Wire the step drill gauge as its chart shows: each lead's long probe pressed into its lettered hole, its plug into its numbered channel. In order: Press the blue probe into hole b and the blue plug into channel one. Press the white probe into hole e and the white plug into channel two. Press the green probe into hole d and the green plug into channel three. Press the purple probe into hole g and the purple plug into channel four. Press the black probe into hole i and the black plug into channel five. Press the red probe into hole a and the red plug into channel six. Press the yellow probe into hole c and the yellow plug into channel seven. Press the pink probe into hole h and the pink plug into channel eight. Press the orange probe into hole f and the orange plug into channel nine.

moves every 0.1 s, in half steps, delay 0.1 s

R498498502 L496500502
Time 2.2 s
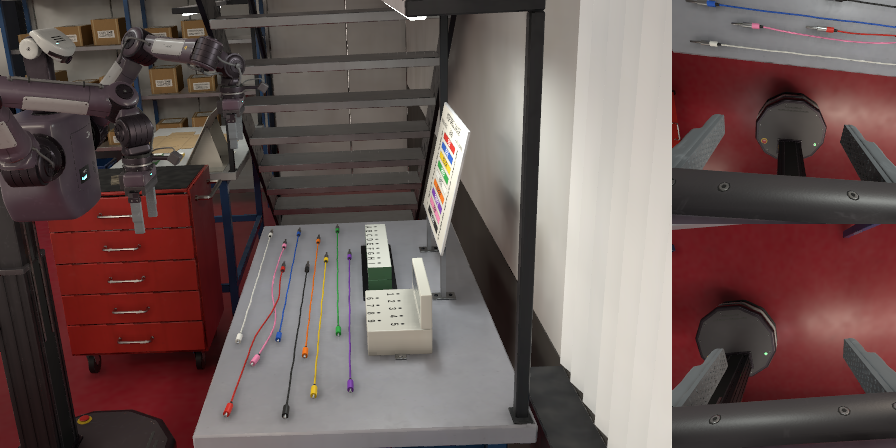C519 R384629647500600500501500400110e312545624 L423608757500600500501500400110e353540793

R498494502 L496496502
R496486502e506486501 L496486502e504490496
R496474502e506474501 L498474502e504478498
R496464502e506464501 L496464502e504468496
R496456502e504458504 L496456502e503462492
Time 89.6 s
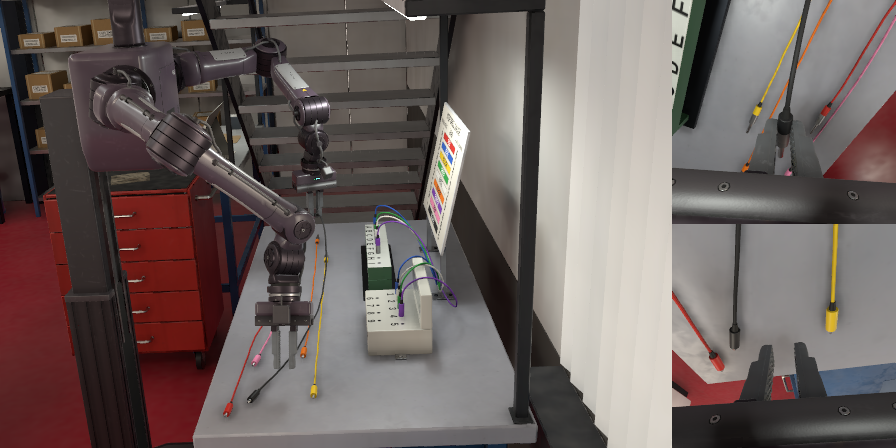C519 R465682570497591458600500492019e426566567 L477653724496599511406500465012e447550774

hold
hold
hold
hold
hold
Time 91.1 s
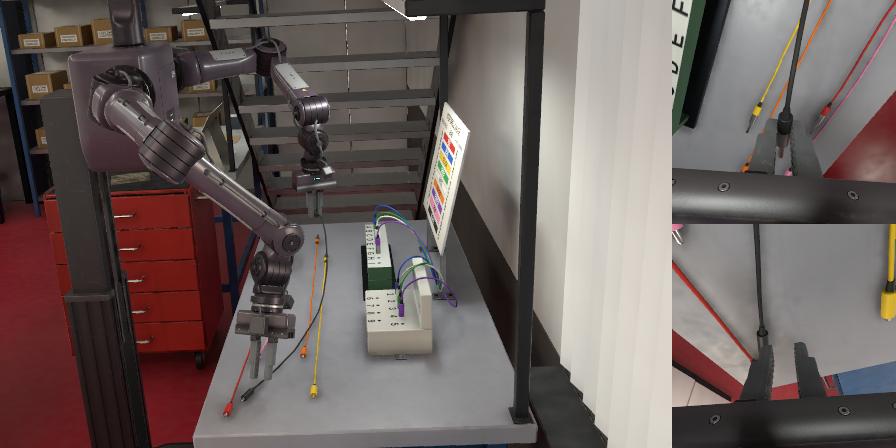C519 R452688568486590459595500468019e423569565 L477653724496599511406500465012e447550774

R481528492500510500500
R489524493
R491518495
R491522493500500500481
R493522493
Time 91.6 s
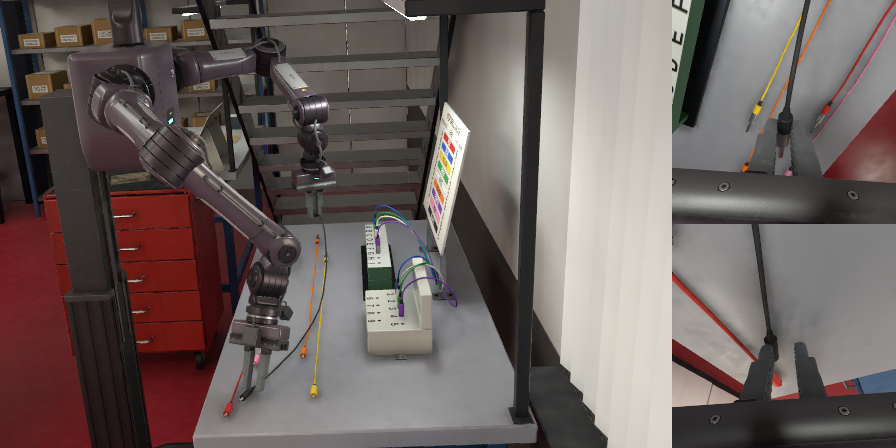C519 R449692567483590460592500461019e422572566 L476653725496599510406500465012e447550774

hold
hold
hold
hold
hold
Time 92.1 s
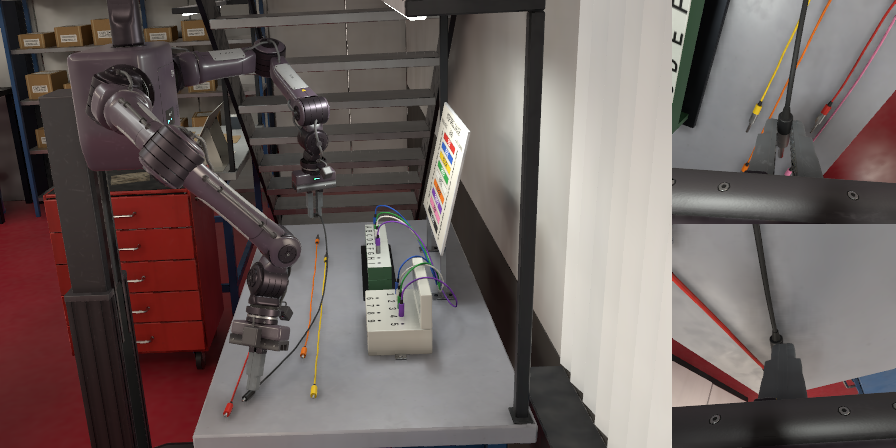C519 R449692567483590460592500461000e423572566 L477654725496599510406500465012e448551773

hold
hold
hold
R493508495502500500519
R496492496e500486496 L500498496
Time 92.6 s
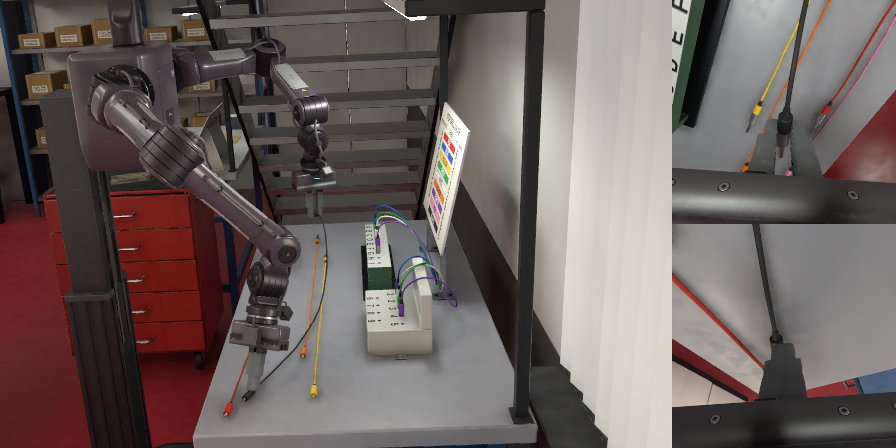C519 R449692567483590460592500461000e423572566 L477653725496599510406500465012e448550773

R501468510
R507452529502500498500
R508466535
R507490529
R504500518
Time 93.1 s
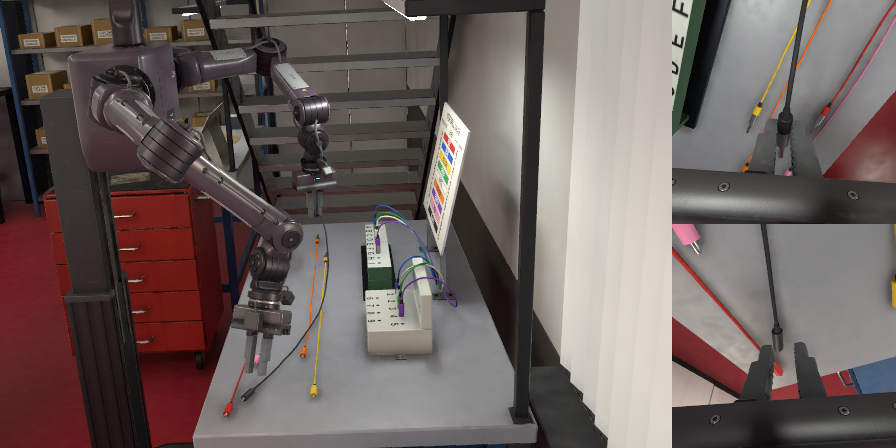C519 R451685572484591462592500461019e423569565 L477653724496599511406500465012e447550774

hold
hold
hold
hold
hold
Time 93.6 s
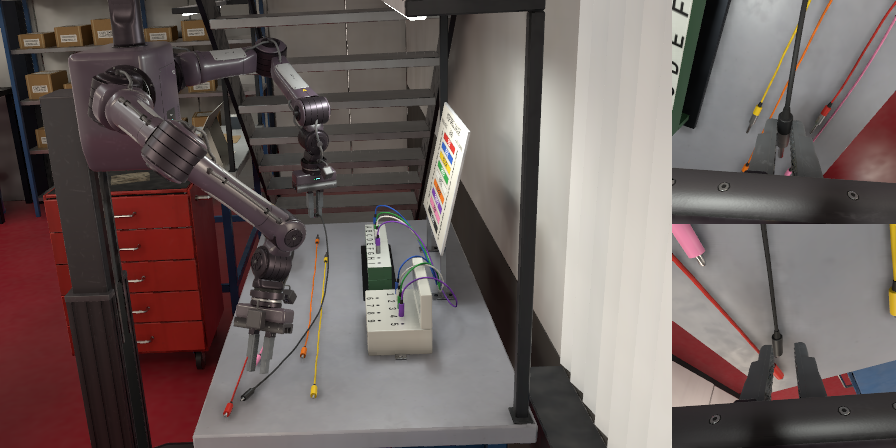C519 R451686573484591462592500461019e423569566 L477653724496599511406500466012e447550774

hold
R498498502
hold
hold
hold
hold
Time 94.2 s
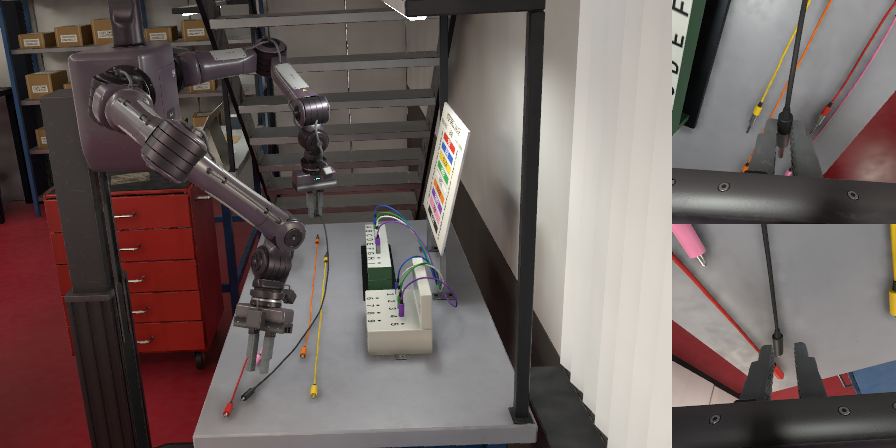C519 R451685573484591462592500461019e423569566 L477653724496599511406500465012e447550774

hold
hold
R489504495500502500500
R483510490500506500500
R480522484498510500500
R482532480498510498500
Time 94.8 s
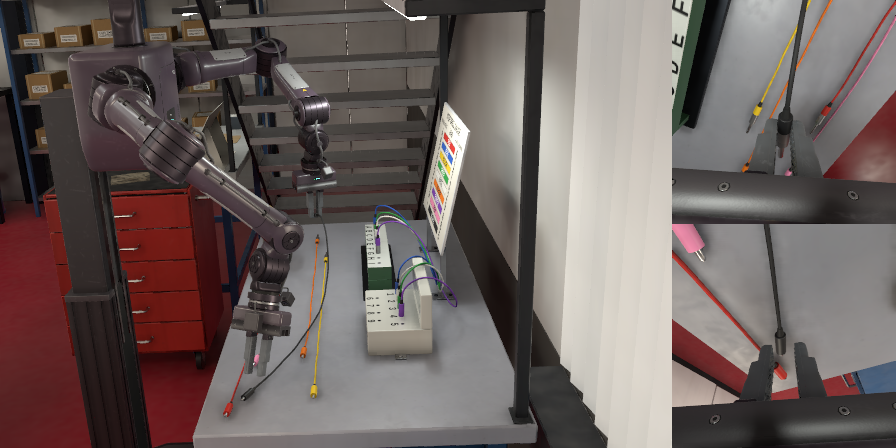C519 R449687572483591462591500459019e422569565 L477653724496599511406500465012e447550774

R486532483
R491526489500502500500
R496516496
R498508500
R498504500
